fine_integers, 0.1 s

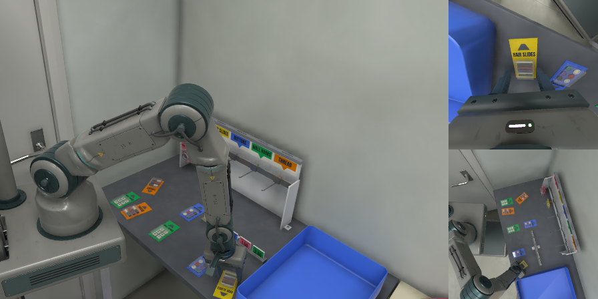R 445 -218 37, 24 4 -97, -67 73 -14, 55. Base. Camera -15 -847 906, 47 73 -50, 86 -50 8
44469,-21844,3696,-10664,26935,-817,5456,0,0,0

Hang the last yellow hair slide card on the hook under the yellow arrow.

44377,-21753,2389,-10693,27014,-777,5456,-11,0,1
